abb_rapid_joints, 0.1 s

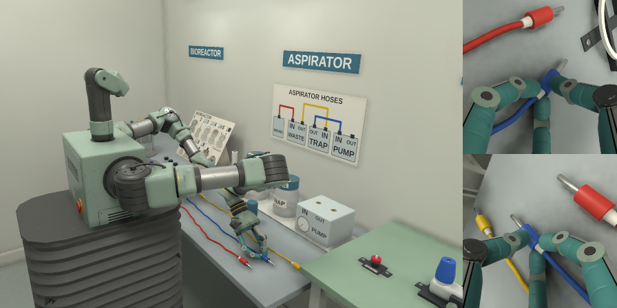R joints 96 24 -126 114 -147 127 132, 425 -276 8, 5 -70 -71, -5 71 -70, 11, tips 0 -21 147, 9 2 146, -11 3 146. L joints 99 25 -129 107 -134 122 139, 421 297 8, -12 69 -71, -12 70 70, 11, tips 0 21 147, 10 -2 144, -10 -3 144. Torso joints 256. Base. Camera -219 -1017 679, 54 78 -31, 82 -57 2
T_ROB_R: MoveAbsJ [96.3,23.7,-126.3,114.1,-146.6,127.2,132.4], vmax, fine, tool0;
T_ROB_R: g_MoveTo 11.4;
T_ROB_R: Set_thumb [0.0,-20.6,147.0];
T_ROB_R: Set_index [9.3,2.1,145.7];
T_ROB_R: Set_middle [-10.7,2.8,145.6];
T_ROB_L: MoveAbsJ [98.6,24.8,-129.4,107.4,-134.5,121.6,139.1], vmax, fine, tool0;
T_ROB_L: g_MoveTo 11.5;
T_ROB_L: Set_thumb [0.0,20.8,146.7];
T_ROB_L: Set_index [9.9,-2.4,144.3];
T_ROB_L: Set_middle [-9.8,-2.8,144.1];
Set_torso [255.8];
Set_base [0.0,0.0,0.0];

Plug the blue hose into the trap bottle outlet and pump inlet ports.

T_ROB_R: MoveAbsJ [100.4,28.3,-122.2,118.0,-143.4,126.4,130.3], vmax, fine, tool0;
T_ROB_R: g_MoveTo 0.0;
T_ROB_R: Set_thumb [0.0,-20.8,147.0];
T_ROB_R: Set_index [-3.4,-1.2,139.4];
T_ROB_R: Set_middle [0.8,2.3,140.7];
T_ROB_L: MoveAbsJ [103.1,29.1,-126.2,111.6,-132.3,121.2,137.6], vmax, fine, tool0;
T_ROB_L: g_MoveTo 0.0;
T_ROB_L: Set_thumb [0.0,20.7,146.8];
T_ROB_L: Set_index [-2.1,-1.3,138.7];
T_ROB_L: Set_middle [2.1,-1.7,138.6];
